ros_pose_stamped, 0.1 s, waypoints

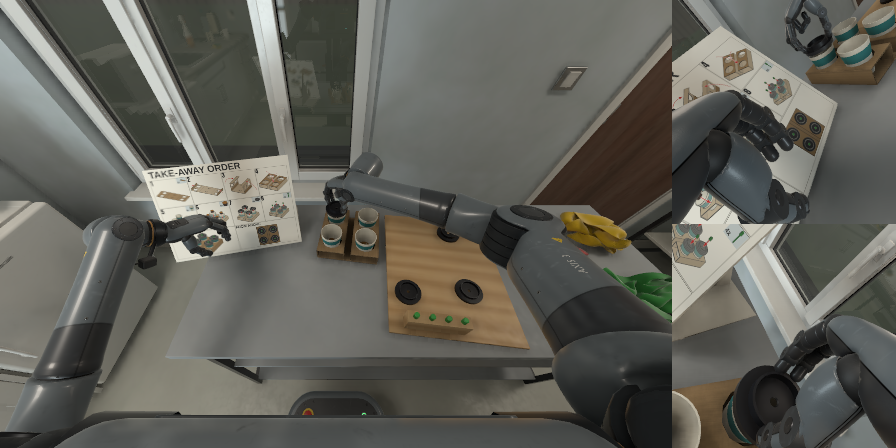R 694 0 112, -1 1 -100, 79 61 0, 54, tips 15 11 124, 26 79 125, 6 83 125, -13 42 57. L 507 342 134, 13 -21 -97, -77 60 -23, 44, tips 17 -17 124, 26 -77 124, 6 -77 124, -15 -77 121. Base. Head 0 49. Camera 128 0 653, 66 0 -75, 0 -100 0
right_pose: {position: {x: 0.6945, y: -0.0003, z: 0.1119}, orientation: {x: -0.443, y: -0.896, z: -0.003, w: 0.006}}
right_gripper: {position: 0.0536}
right_thumb: {thumb_x: 0.0154, thumb_y: 0.0105, thumb_z: 0.1236}
right_index: {index_x: 0.0264, index_y: 0.0787, index_z: 0.1248}
right_middle: {middle_x: 0.0056, middle_y: 0.0825, middle_z: 0.1250}
right_ring: {ring_x: -0.0135, ring_y: 0.0421, ring_z: 0.0568}
left_pose: {position: {x: 0.5074, y: 0.3416, z: 0.1341}, orientation: {x: -0.432, y: 0.893, z: -0.124, w: 0.013}}
left_gripper: {position: 0.0437}
left_thumb: {thumb_x: 0.0167, thumb_y: -0.0170, thumb_z: 0.1236}
left_index: {index_x: 0.0263, index_y: -0.0772, index_z: 0.1243}
left_middle: {middle_x: 0.0056, middle_y: -0.0771, middle_z: 0.1244}
left_ring: {ring_x: -0.0153, ring_y: -0.0772, ring_z: 0.1214}
base: {forward: 0.0000, left: 0.0000, turn_left: 0.000}
head: {pan: 0.001, tilt: 0.849}

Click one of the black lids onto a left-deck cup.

right_pose: {position: {x: 0.6980, y: -0.0015, z: 0.1041}, orientation: {x: -0.443, y: -0.896, z: 0.004, w: -0.001}}
right_gripper: {position: 0.0395}
right_thumb: {thumb_x: 0.0183, thumb_y: 0.0367, thumb_z: 0.1196}
right_index: {index_x: 0.0254, index_y: 0.0676, index_z: 0.1234}
right_middle: {middle_x: 0.0056, middle_y: 0.0686, middle_z: 0.1219}
right_ring: {ring_x: -0.0133, ring_y: 0.0413, ring_z: 0.0570}
left_pose: {position: {x: 0.5069, y: 0.3415, z: 0.1341}, orientation: {x: -0.431, y: 0.893, z: -0.125, w: 0.012}}
left_gripper: {position: 0.0438}
left_thumb: {thumb_x: 0.0167, thumb_y: -0.0172, thumb_z: 0.1236}
left_index: {index_x: 0.0266, index_y: -0.0766, index_z: 0.1243}
left_middle: {middle_x: 0.0056, middle_y: -0.0766, middle_z: 0.1244}
left_ring: {ring_x: -0.0155, ring_y: -0.0768, ring_z: 0.1213}
base: {forward: 0.0000, left: -0.0001, turn_left: 0.000}
head: {pan: -0.012, tilt: 0.850}
